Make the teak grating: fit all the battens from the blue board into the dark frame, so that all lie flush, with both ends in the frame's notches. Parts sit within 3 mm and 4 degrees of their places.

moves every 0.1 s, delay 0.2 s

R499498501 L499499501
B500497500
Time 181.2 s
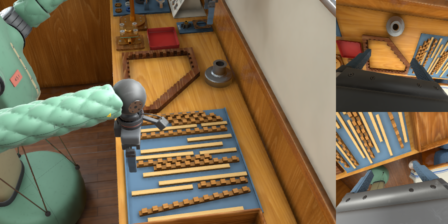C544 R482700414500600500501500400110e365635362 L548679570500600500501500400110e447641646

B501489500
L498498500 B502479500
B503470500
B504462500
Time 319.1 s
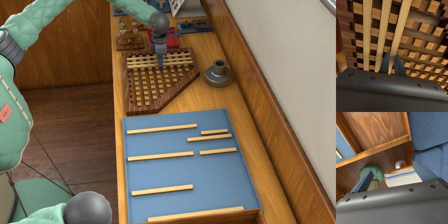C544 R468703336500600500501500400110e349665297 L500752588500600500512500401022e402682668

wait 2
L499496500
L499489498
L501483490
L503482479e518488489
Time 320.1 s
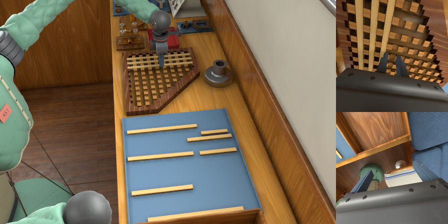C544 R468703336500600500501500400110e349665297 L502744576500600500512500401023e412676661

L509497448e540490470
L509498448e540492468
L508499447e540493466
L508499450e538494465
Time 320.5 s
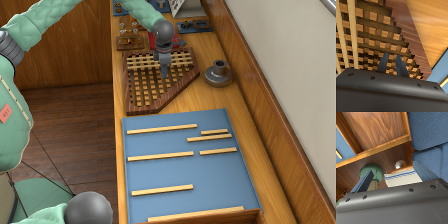C544 R468703336500600500501500400110e348665297 L505743550500600500512501401023e428671648

L509499448e538494462
L509499448e536496461
L509498449e534496460
L509498448e534497457
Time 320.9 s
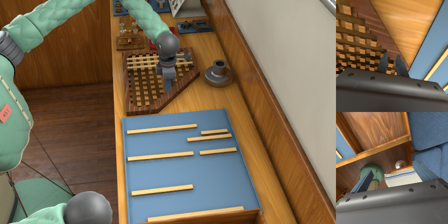C544 R468703336500600500501500400110e348665297 L509743527500600501512501401023e442667632

L509498450e532499457
L508499447e531500455
L508498448e529501454
L508499449e527502453
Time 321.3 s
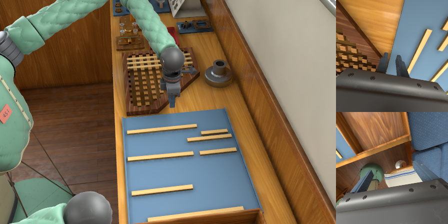C544 R468703336500600500501500400110e348665297 L512743506500600501512501401023e455665613

L509499448e525501451
L509498448e523502450
L509498449e521505451
L509498448e521508447
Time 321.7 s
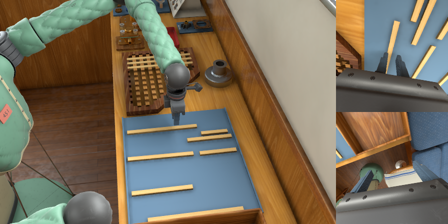C544 R468703336500600500501500400110e348665297 L515743482500600500512500401023e464664593

L508498450e518508448
L508499448e516508446
L509498449e514508444
L509498448e512510443
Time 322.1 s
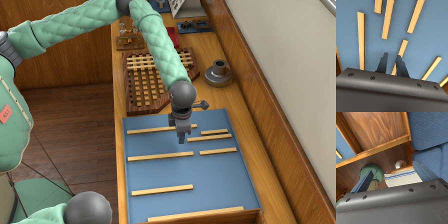C544 R468703336500600500501500400110e348665297 L519743459499600501512501401023e470666571

L509498448e510512442
L508499449e507512442
L508499449e505514440
L509498448e502515438
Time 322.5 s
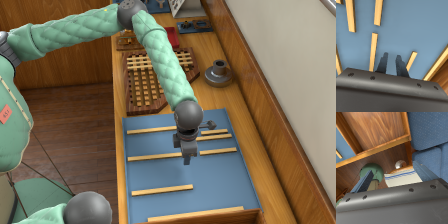C544 R468703336500600500501500400110e348665297 L523743433499600500512501401023e473668548

L509499448e499516437
L508500450e497519437
L507502456e495520441
L506505464e493519449
